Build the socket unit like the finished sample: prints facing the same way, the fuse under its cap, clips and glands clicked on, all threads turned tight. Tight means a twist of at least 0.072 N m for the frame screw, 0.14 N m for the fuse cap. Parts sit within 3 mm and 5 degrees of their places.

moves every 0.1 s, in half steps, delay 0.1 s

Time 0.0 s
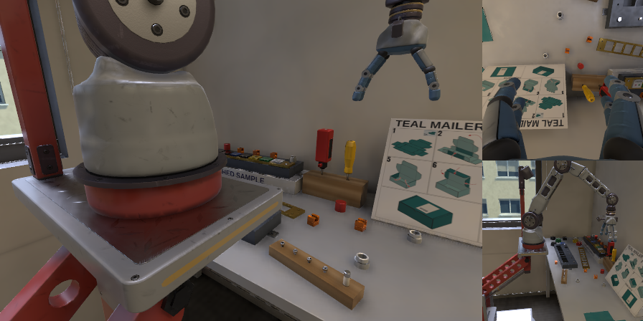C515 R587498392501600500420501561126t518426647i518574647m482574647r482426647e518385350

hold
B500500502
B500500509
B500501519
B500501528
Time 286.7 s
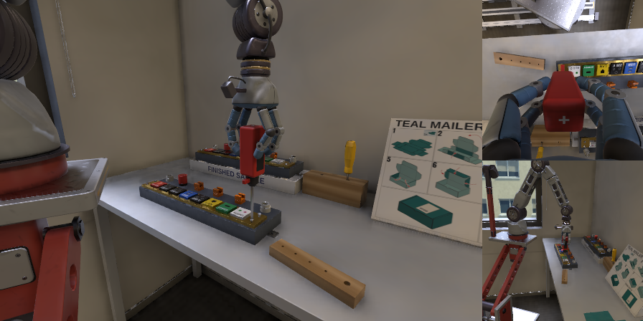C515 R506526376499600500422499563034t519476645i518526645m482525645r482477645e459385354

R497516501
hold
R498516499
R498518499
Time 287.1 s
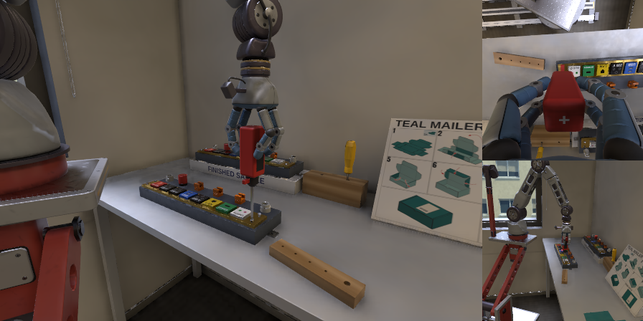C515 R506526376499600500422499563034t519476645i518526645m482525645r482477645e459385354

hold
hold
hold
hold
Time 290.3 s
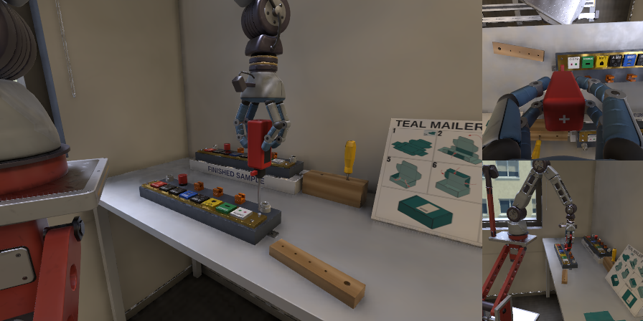C515 R510524382499600500421499561034t519476645i518526646m482525645r482477645e460386357

hold
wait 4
R500500500
R500502500
R500504500
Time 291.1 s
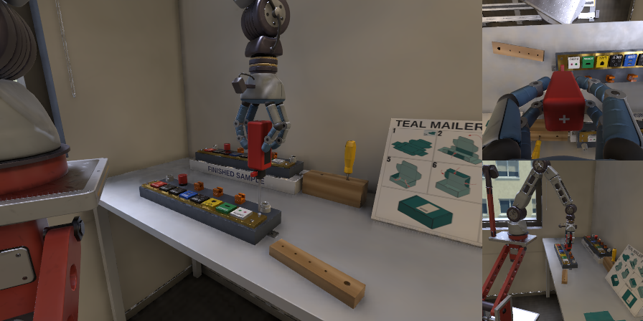C515 R510524382499600500421499561034t519476645i518526646m482525645r482477645e460386357

R500504500
R500506500
R498508499
R500510500
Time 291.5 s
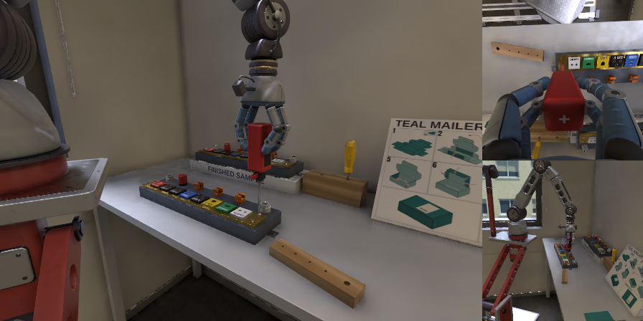C515 R510526382499600500421499561034t519476645i518526646m482525645r482477645e461387357

R500508500
R500510500
R498512499
hold
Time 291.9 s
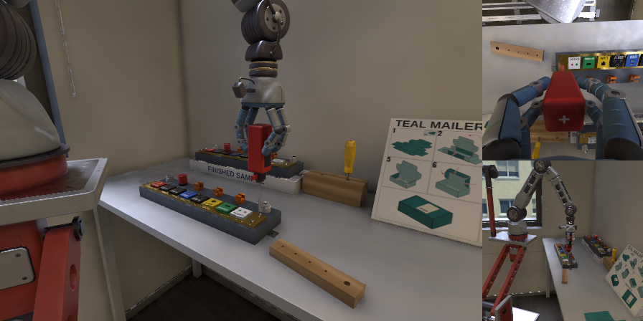C515 R510526382499600500421499561034t519476645i518526645m482525645r482477645e461387357

R498512499
R498514499
hold
R498514499
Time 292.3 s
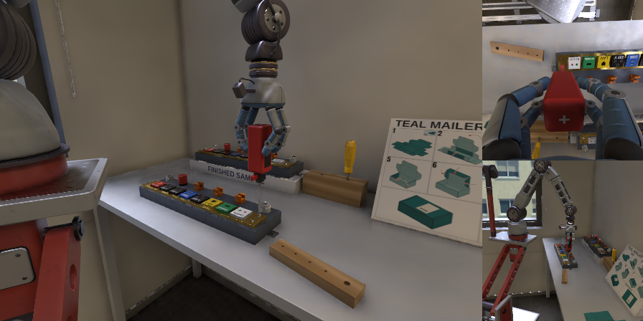C515 R510526382499600500421499561034t519476645i518526645m482525645r482477644e461387357

R498516499
hold
hold
R498516499
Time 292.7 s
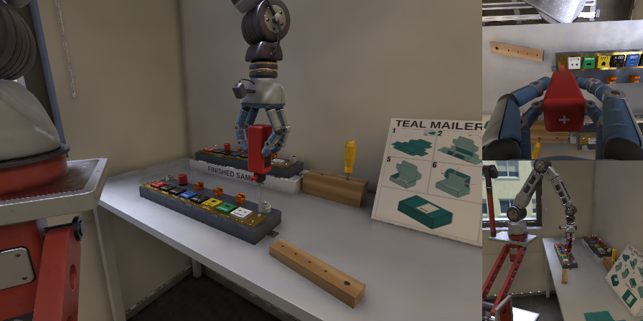C515 R510526382499600500421499561034t519476645i518526645m482525645r482477644e461387357

hold
hold
hold
hold
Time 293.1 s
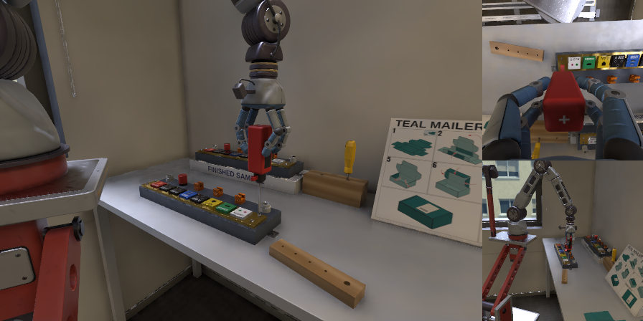C515 R510526382499600500421499561034t519476645i518526645m482525645r482477644e462387357

hold
hold
hold
hold
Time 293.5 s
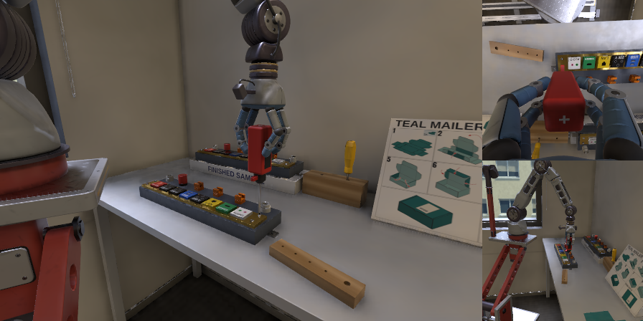C515 R510526382499600500421499561034t519476645i518526645m482525645r482477644e462387357

hold
hold
hold
hold
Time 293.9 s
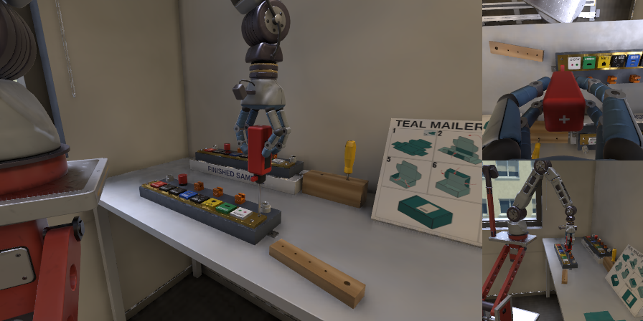C515 R510527382499600500421499561034t519476645i518526645m482525645r482477644e462387358

hold
hold
hold
hold
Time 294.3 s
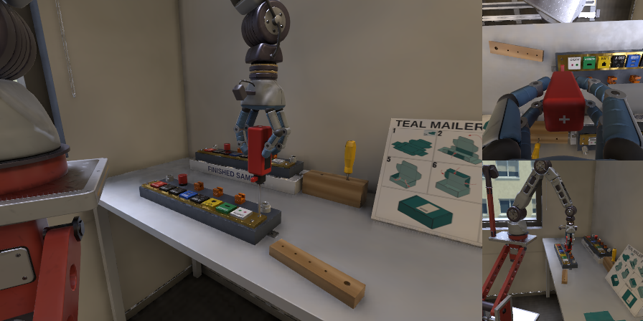C515 R510527382499600500421499561034t519476645i518526645m482525645r482477644e462388358

hold
hold
hold
hold
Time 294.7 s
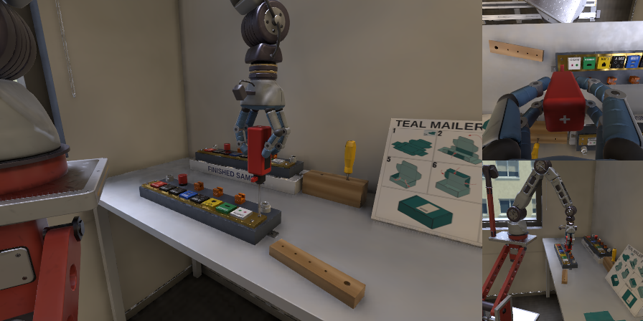C515 R510527382499600500420499560034t519476645i518526646m482525645r482478644e462388358

hold
hold
hold
R500488500500502500500
R502466504
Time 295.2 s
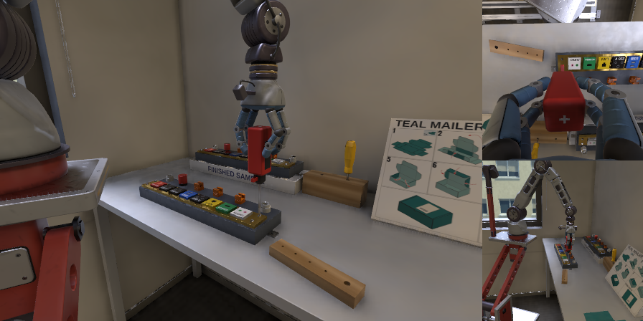C515 R510527382499600500420499560034t519476645i518526646m482525645r482477644e462387358

R516448515
R534430535
R550450555
R567464569500504500500
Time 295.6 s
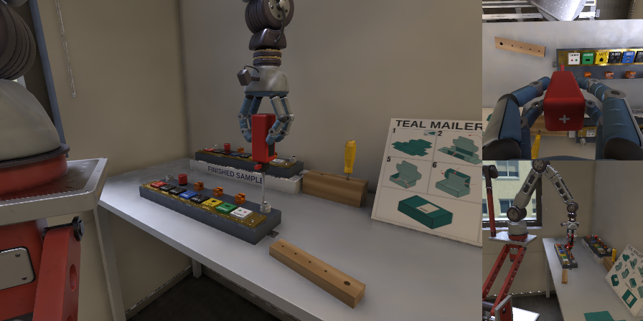C515 R515517387499600500420499560034t519476645i518526646m482525645r482477645e459386358

R578474578500504500500
R578480581500504500500
R578486581
R578490581500502500500
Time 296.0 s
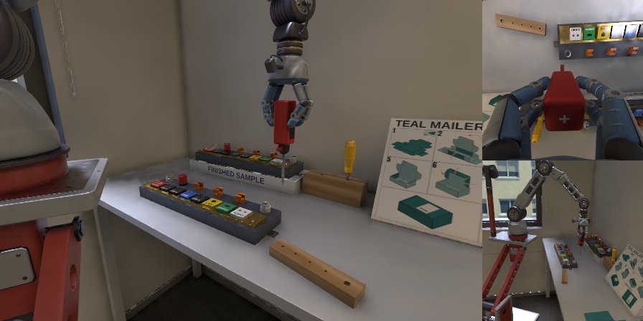C515 R531512404499600500422499563034t519476645i518526646m482525645r482477645e468394367

R580494582500504500500
R579496584
R580500582501502498500
R580504582501504498500
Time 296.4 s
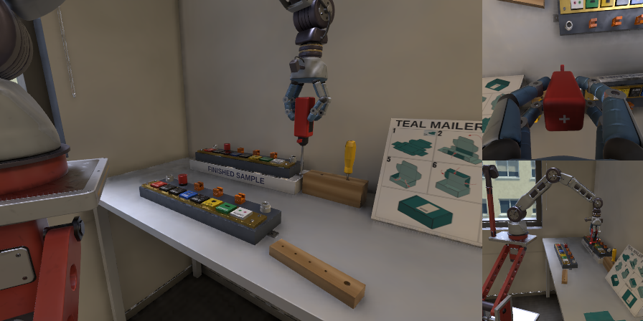C515 R548511421498600499423499564034t519476645i518526646m482525645r482477645e479409377

R578508581
R573510577
R562516563503502499500
R547520545
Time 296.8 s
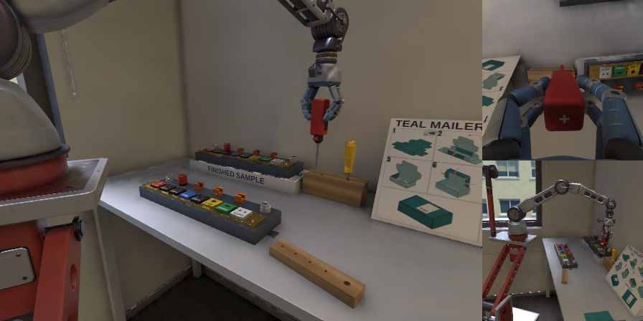C515 R564513438498600499424499566034t519476645i518526646m482525645r482477645e490432387

R527520525
R511516512
R503508502
hold
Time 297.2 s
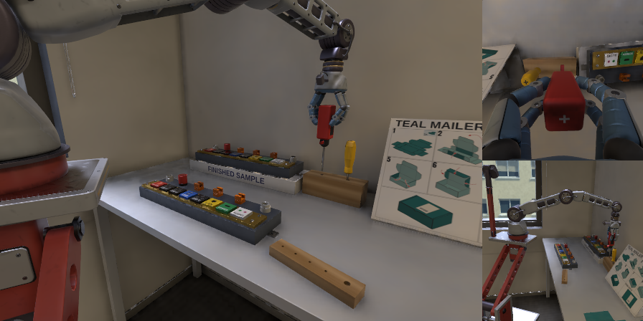C515 R568518443498600500425498566034t519476645i518526646m482525645r482477645e493441389

hold
hold
hold
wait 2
R500514500
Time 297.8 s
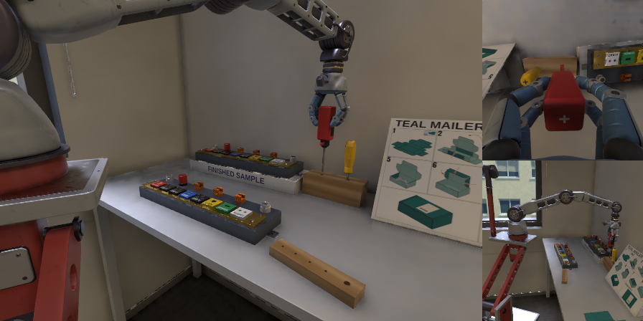C515 R568518443498600501425498566034t519476645i518526646m482525645r482477645e493440389

R500532500
R500552500
R500558500
R498566499
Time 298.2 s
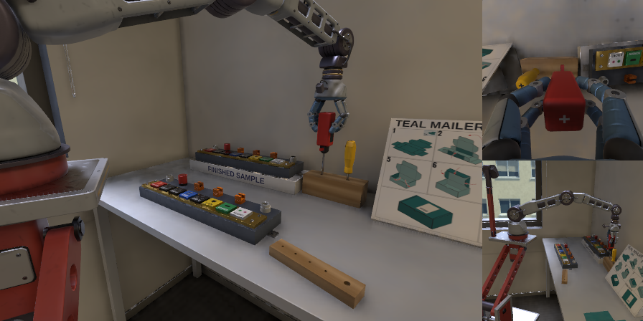C515 R569523443499600501425499566034t519476645i518526645m482525645r482477644e493443390

R496582499
R496588499
R501520498
R501502498
